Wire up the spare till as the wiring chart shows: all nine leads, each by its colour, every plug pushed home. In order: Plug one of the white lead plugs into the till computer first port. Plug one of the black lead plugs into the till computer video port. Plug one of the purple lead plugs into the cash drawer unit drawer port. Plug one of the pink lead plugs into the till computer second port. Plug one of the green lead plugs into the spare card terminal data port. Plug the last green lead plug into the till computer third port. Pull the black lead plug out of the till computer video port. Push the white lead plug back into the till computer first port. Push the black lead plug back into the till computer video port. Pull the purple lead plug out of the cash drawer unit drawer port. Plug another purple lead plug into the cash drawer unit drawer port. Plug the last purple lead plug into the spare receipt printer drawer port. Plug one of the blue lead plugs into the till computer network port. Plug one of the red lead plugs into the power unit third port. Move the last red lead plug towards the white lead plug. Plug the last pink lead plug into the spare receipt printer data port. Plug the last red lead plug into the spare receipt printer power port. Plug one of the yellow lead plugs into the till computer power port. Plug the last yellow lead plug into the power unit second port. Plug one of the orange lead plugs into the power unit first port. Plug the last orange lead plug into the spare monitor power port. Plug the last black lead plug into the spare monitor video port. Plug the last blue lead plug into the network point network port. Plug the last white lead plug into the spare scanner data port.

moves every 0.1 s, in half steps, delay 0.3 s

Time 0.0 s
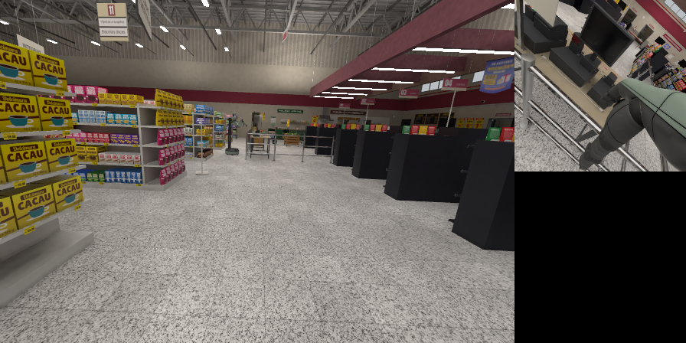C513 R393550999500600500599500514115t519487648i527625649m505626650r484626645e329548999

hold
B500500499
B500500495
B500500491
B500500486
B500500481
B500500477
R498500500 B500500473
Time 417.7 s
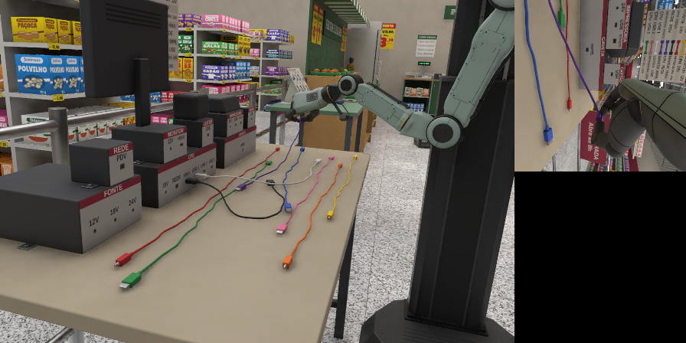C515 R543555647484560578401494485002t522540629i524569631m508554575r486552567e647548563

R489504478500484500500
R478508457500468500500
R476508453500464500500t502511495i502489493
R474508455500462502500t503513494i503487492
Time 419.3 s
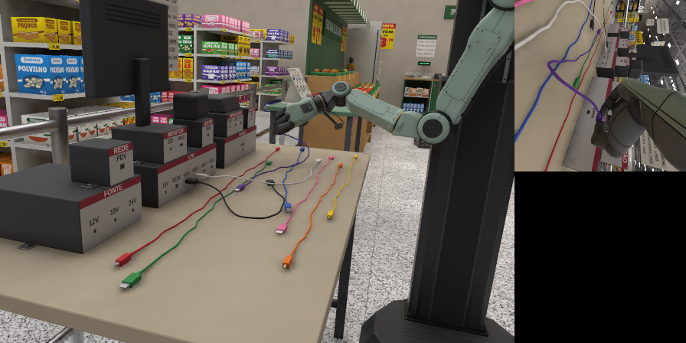C515 R520564618431559542444494417002t522540629i524569631m508554575r486552567e641545569

R450526494500480500500
R452526498
R472516499
R494504500500500500500
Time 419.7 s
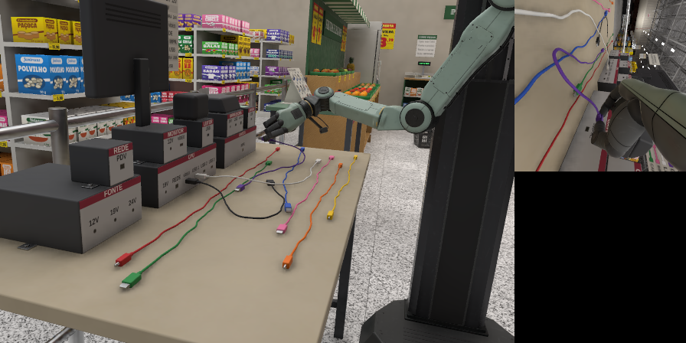C515 R510569612422559521469493405002t522540629i524569631m508554575r486552567e629538578

Rt503520490i504481488
Rt502515492i503485490m500501499r500501499
Rt502511495i502489493
Rt502509496i500490494
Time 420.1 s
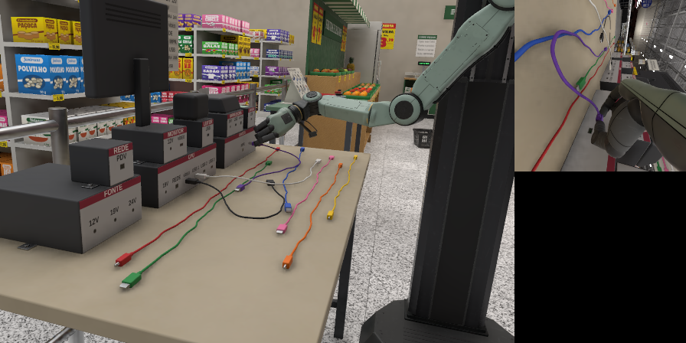C515 R503573611421559518472493404002t522540629i524569631m508554575r486552567e623534581

hold
R500498500m500499501r500499501
hold
R500500500
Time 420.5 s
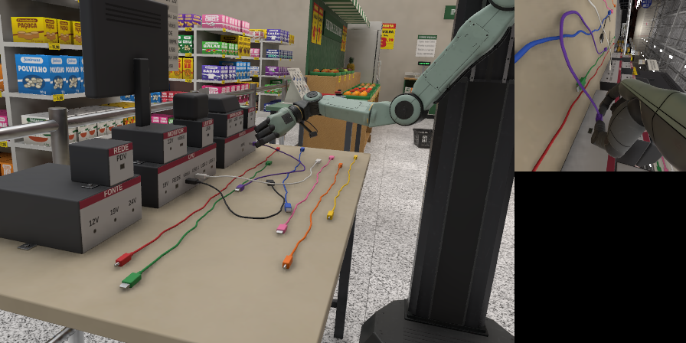C515 R503573612421559518472493404003t522540628i525569631m508555574r486553566e623534581

R498508500496502500500
R494518502492504500500
R490522504490504502500
R488520506490504502500
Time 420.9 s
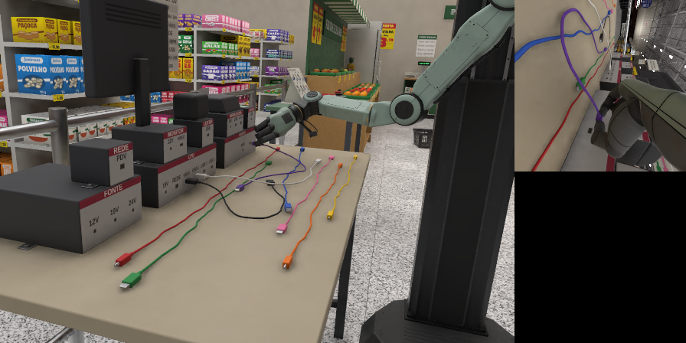C515 R503573612421559518472493404002t522540629i525569631m508554575r486552567e623534581

R488516506
R488510505498502500500
R490504502498500500500
R490502502
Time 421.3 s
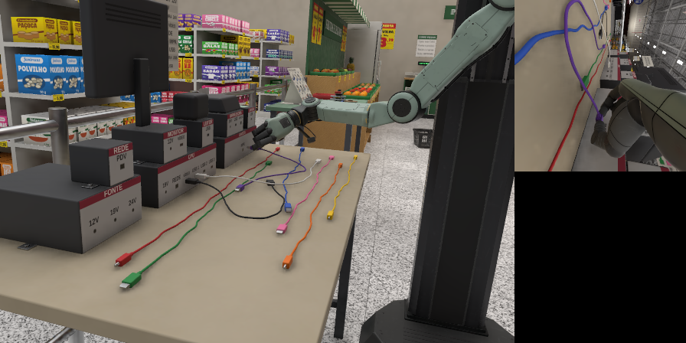C515 R501577612421559517470486406002t522540629i525569631m508554575r486552567e621532583

R492500502
R492500502
R492500502
R492500502
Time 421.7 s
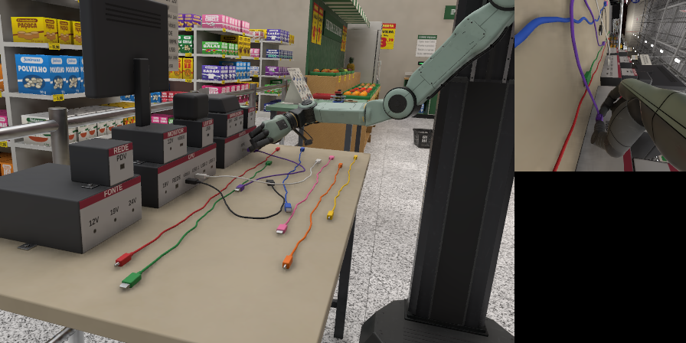C515 R498579613421559516469484406002t522540629i525569631m508554575r486552567e618530584

hold
hold
R498498502t502512494i502488493
R496498502502500500500t502515493i502485491
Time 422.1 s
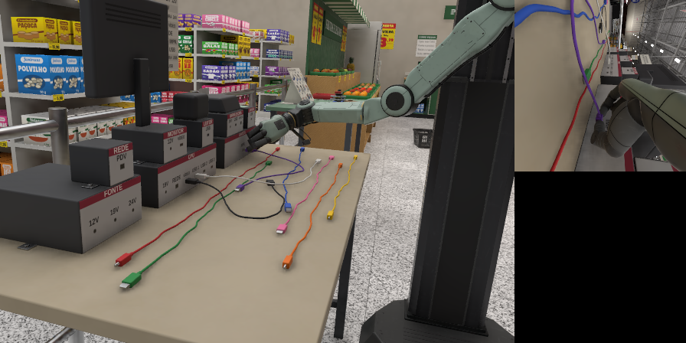C515 R497579614421559516469484406002t523540629i525569631m508554575r486552567e616528585

R494498504506500498500t502517492i502483490
R494500502508498496500t502519490i502482488
R494500502508498496500t502521489i501480487
R492500502506498496500
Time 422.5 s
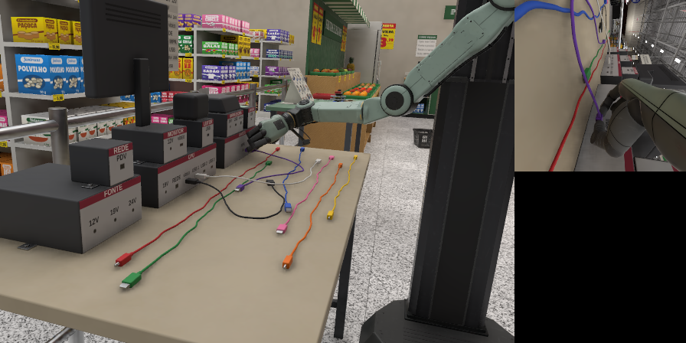C515 R497579614421559516470485406002t523540628i526569631m508554575r486552567e616528585

R492498504
R494498504t504521489
R492498504
R490498504
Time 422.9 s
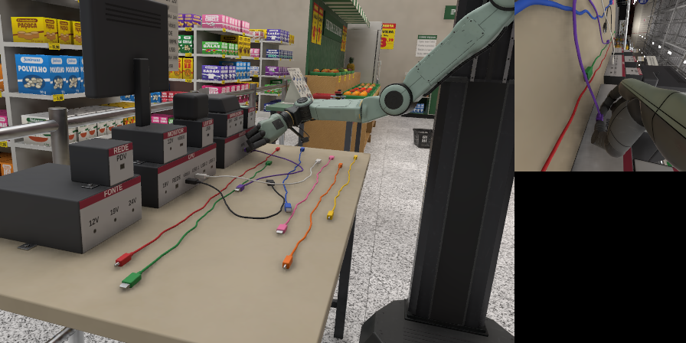C515 R496579614423561518471491405002t522541628i525569631m508554575r486552567e615527585

R490498504
R488498506
R486498507
hold
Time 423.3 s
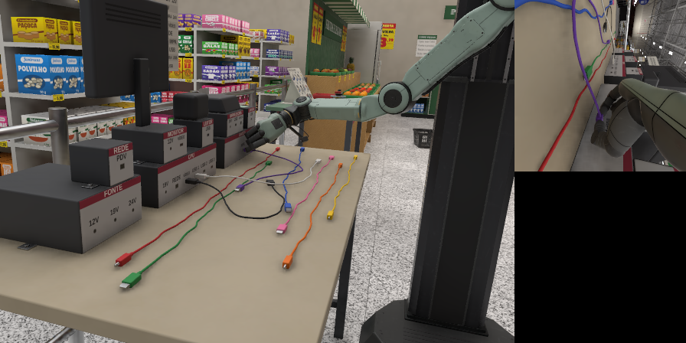C515 R496579614423561518471491405002t522540628i525569631m508554575r486552567e614526586

R486498507
R484498507
R482498507
R480498509
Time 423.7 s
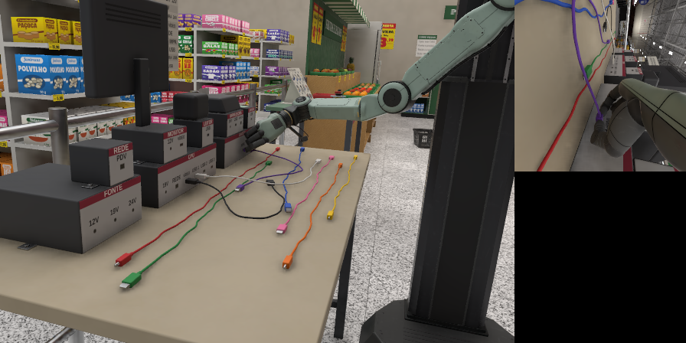C515 R495579614423561518471491405002t523540628i525569631m508554575r486552567e614526586

hold
R484498507
R484498507
hold
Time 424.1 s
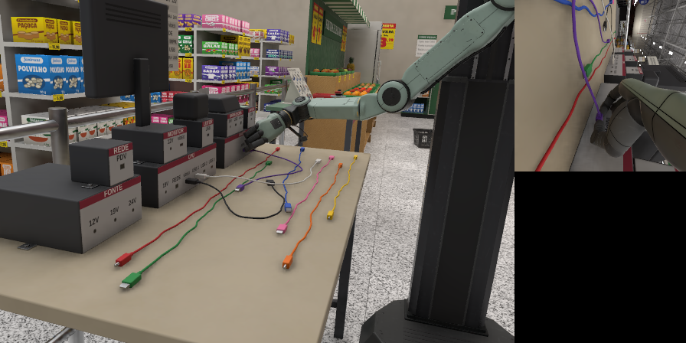C515 R494579614423561518471491405002t523540628i525569631m508554575r486552567e612525587

hold
R490498504t501515493i502485492
R496498502t500505498i500495498
R498498502t500499500i501500500
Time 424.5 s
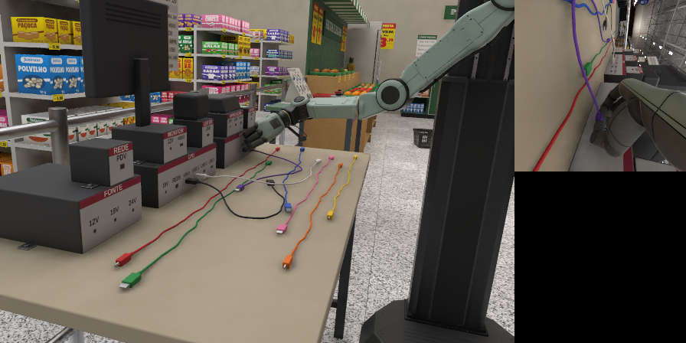C515 R494579615423561518471491405002t524540628i525569631m508554575r486552567e612524587

R498494502i500501500
R500488502t500499500i500501500
R504480500t500499500i500501500
R516470495t500497500i500503500
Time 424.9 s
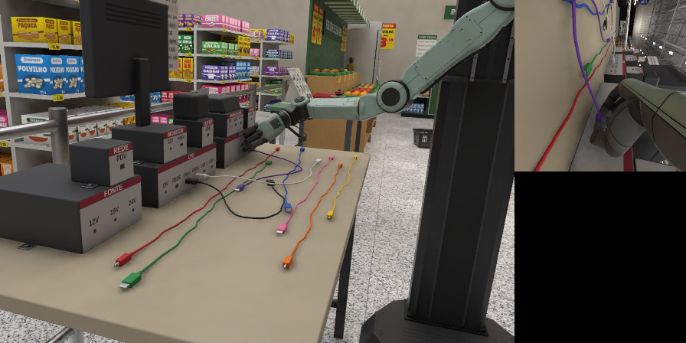C515 R494579614423561518471491405003t524540628i525569631m508554575r486552567e613525586

R526460493500502500500t500493501i499509499m500499505r500498504
R534462491500508498500t499495500m500499507r500497507
R538466490498514498500t499498500i499505500m500500507r500497508
R542470490498520498500t499501500i499501500m500500507r500499507
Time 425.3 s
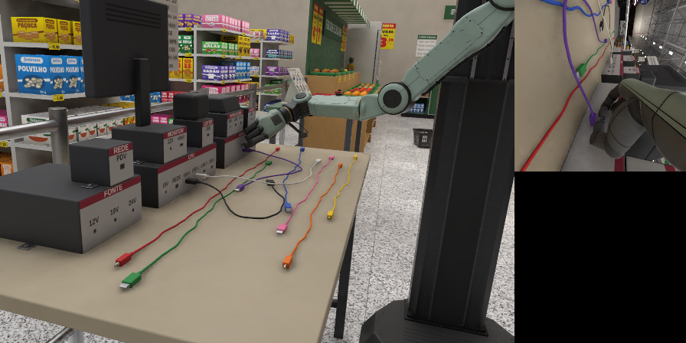C515 R495574614423561518471491405006t524538628i525571631m508554575r486552567e615527585

R548472494498526496500m500500507r500500505
R552474496498530496500m500499506r500500504
R554476498498534496500
R554480500498534494500
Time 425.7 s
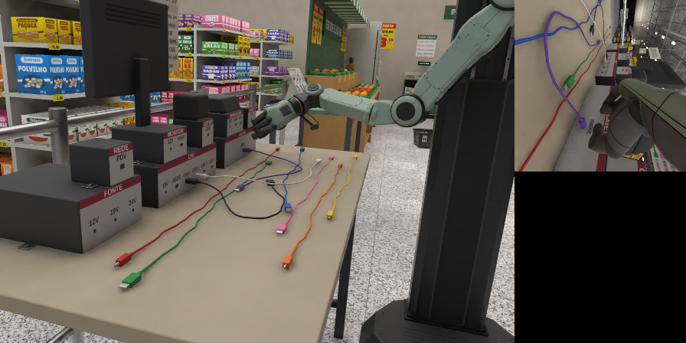C515 R504567613426563526461491408013t523534629i524579631m508553583r486548576e625536578

R554482502498534494500
R556484502498534496500
R556488502496534496500
R556490504496534496500
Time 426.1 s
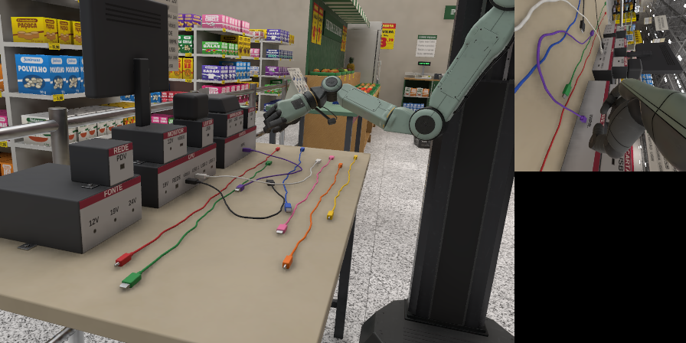C515 R516561613437566541439492421012t523534629i523579630m508552589r486548580e637544569

R556492506496534496500
R554496508496534494500
R554498508496534494500
R554500510496534496500
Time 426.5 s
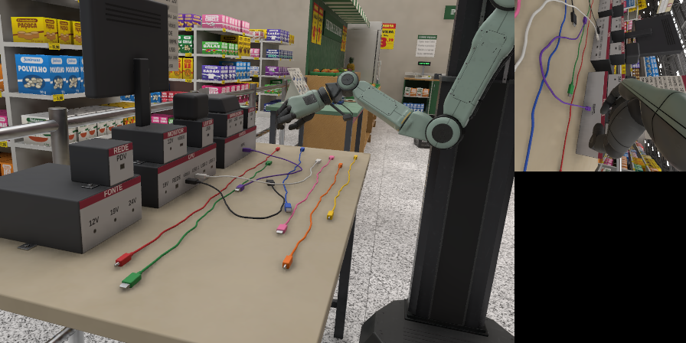C515 R530558614452569554420492440012t523534629i523579630m508552589r486548580e647549561

R555502512496534496500
R553504512496534496500
R551506512496534498500
R553510514496534498500
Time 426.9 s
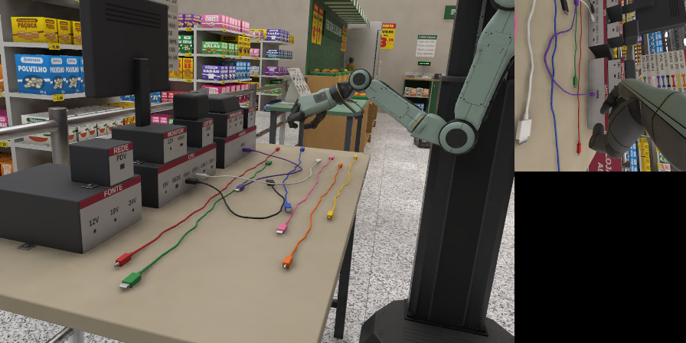C515 R543558617470573562407492463012t523534629i523579630m508552589r486548580e654551556

R553514514496534496500
R551518514496534498500
R549524514496534498500
R545528514494534498500
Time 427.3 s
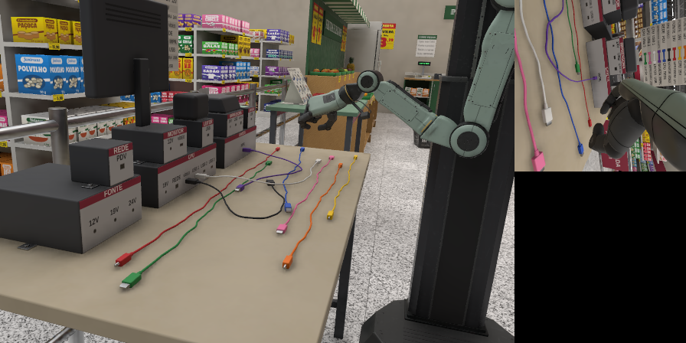C515 R556559620487576564401493489012t523534629i523579630m508552589r486548580e660552552

R541534512494534498500
R534542511496530498500
R526554507498518500500
R518556505
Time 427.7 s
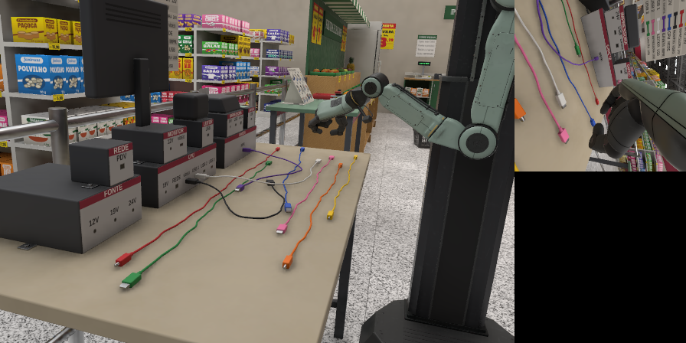C515 R568564623505579562401493516012t523534629i523579630m508552589r486548580e665552549

R510534502
hold
hold
R500500500
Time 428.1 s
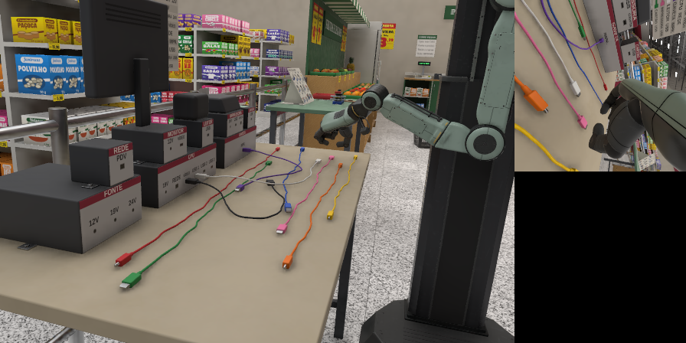C515 R574575625514580558405494530012t523534629i523579630m508552589r486548580e669552547

R500504502504502498500
R500518508516502495500
R499532512526500491500
R498540506530500489500
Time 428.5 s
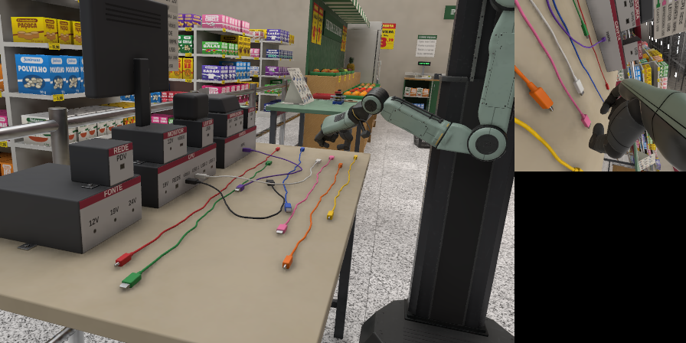C515 R574576625514580559405494530012t523534629i523579630m508552589r486548580e670552546

R498538502530500491500
R498532500518498495500
R500524498506498498500
hold
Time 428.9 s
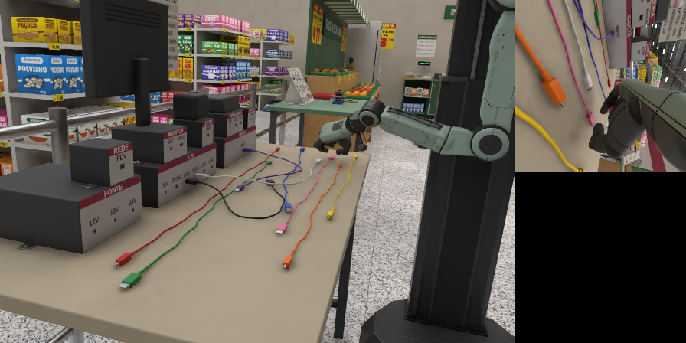C515 R574582627519568571405495530012t523534629i523579630m508552589r486548580e671552546

hold
R500506500t502499501
Rt501503501i500496500
Rt502504501
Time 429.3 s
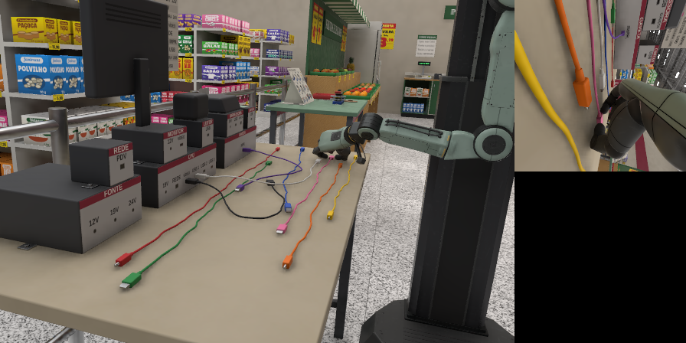C515 R574586628520561577405495529012t521535628i523579630m508552589r486548580e672552545

Ri501495500
Rt502503500i501495500
Ri501495500
Ri500495500
Rt501502500i500495500
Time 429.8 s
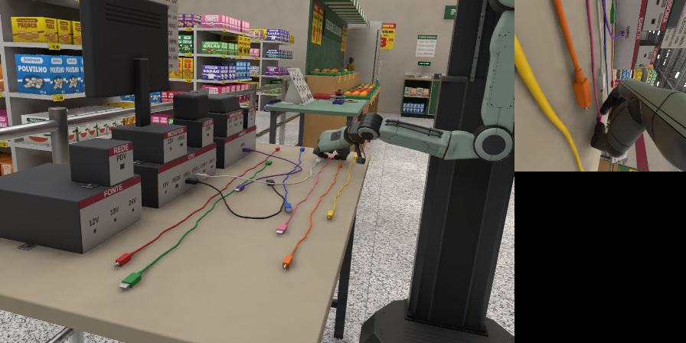C515 R574586628520561577404494529007t521538629i524575630m508552589r486548580e672552545

Rt501498500i500499500
Rt502506497i502492496m500500498r500500498
Rt503514492i503485491m500500496r500500496
R504508500t503520490i504481488
Ri504482490m500500496r500500496
Rt503520490i504480489m500500496r500500497
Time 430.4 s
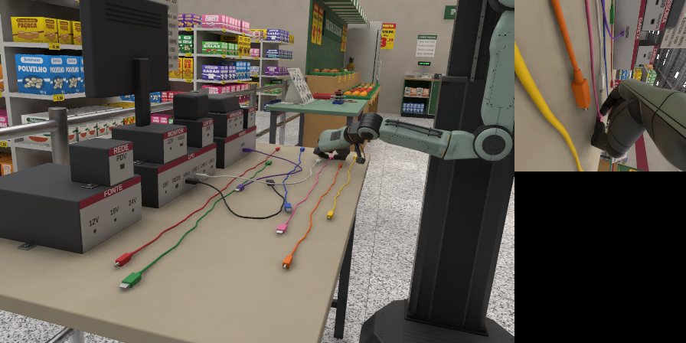C515 R574586628520561577405494529004t521539628i524572631m508552589r486548579e672552545

Rm500500496r500500497
Rm500500496r500501497
hold
R502494498m500500496r500501497
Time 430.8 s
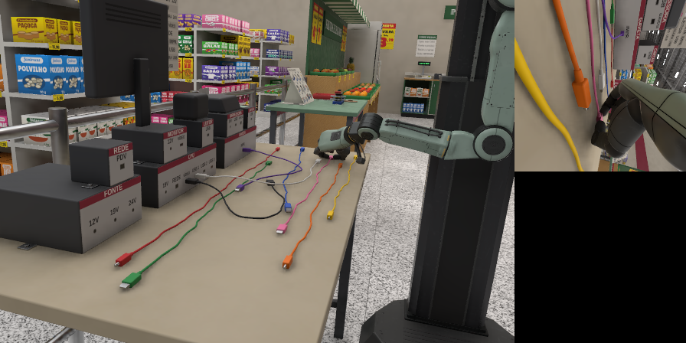C515 R574586628520561577405494529003t521540628i524571630m508552584r486548574e672552545

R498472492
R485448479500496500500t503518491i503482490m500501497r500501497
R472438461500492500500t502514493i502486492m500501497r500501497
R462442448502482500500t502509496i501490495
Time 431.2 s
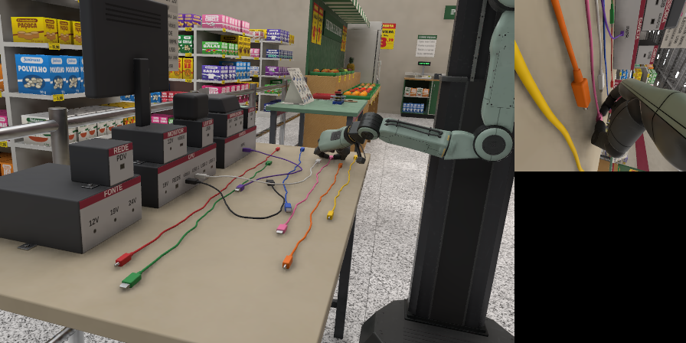C515 R574586627520561576405495529002t522540628i525571631m508552579r486549571e672552545

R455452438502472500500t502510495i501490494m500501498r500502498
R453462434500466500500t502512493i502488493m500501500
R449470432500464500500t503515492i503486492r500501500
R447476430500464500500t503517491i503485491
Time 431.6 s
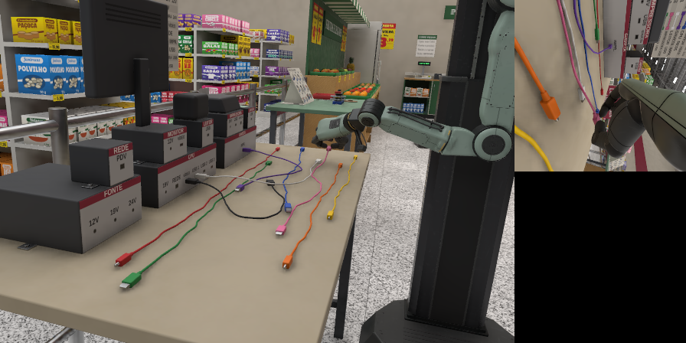C515 R568573619514561578403494522002t521541628i524570631m508553575r486550567e671552546

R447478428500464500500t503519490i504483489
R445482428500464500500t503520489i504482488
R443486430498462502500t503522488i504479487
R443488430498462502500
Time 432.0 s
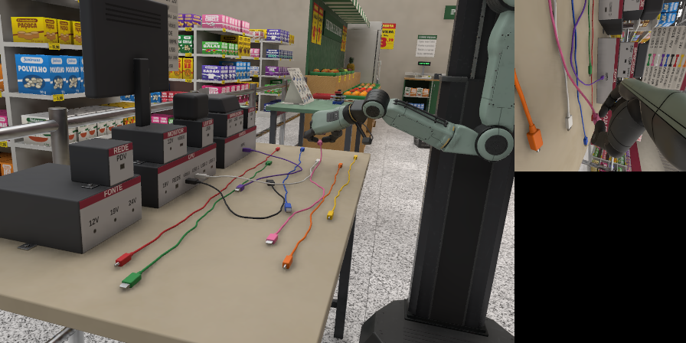C515 R556566604493560580400495495002t522541628i524570631m508554575r486552567e672552546

R445492430500464502500
R443494432500464502500
R441496432498462500500
R439498433498462500500
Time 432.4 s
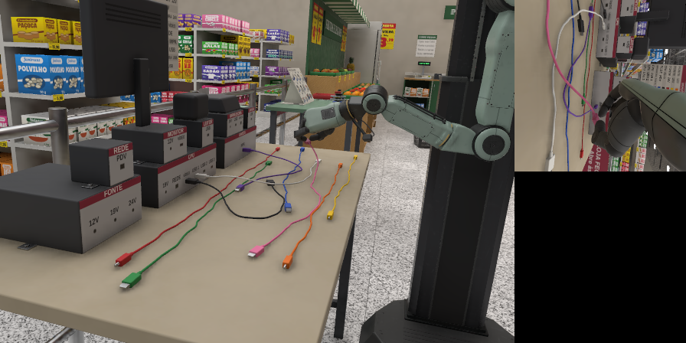C515 R543563588471560575405494468002t522542629i525570631m508554575r486552567e669552546

R439500435498462502500
R439502435498462502500
R437502437498462502500
R435504439498462500500
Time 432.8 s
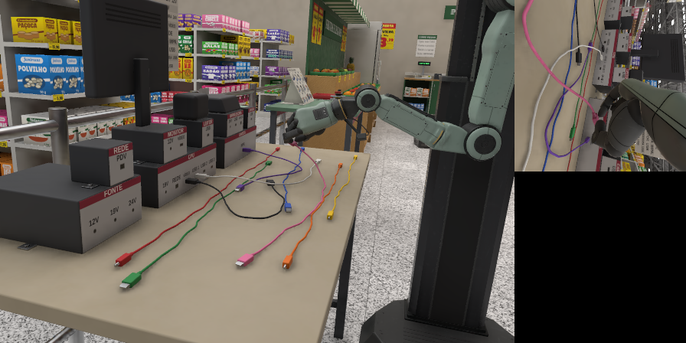C515 R530561572452559565418495444002t522542629i525570632m508554575r486552567e662552547

R433506441498462500500
R433510441498462502500
R432512445498464502500
R430512447498464500500
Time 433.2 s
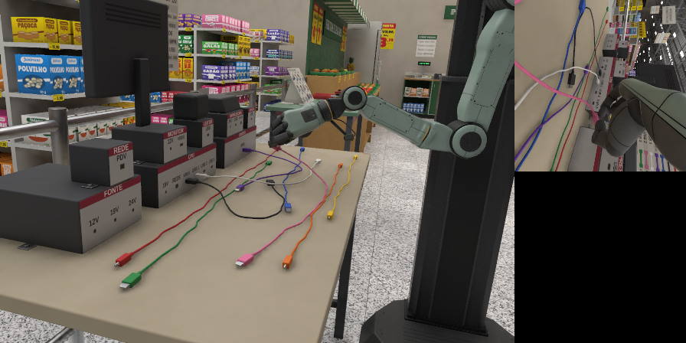C515 R515562557436559549437494423001t522542629i525570632m508554575r486552567e651551548

R426514449498462500500
R422520455498472502500
R416526461
R423528473498496500500
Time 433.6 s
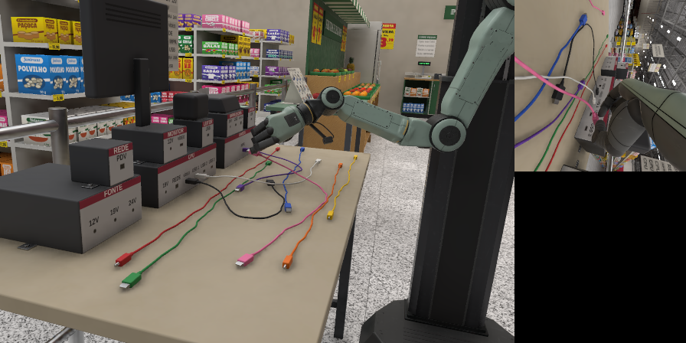C515 R500565543425559529460494409001t522542628i525570632m508554575r486552567e636547549

R437526489t504520489i504478485
R462520500
R486508503
hold
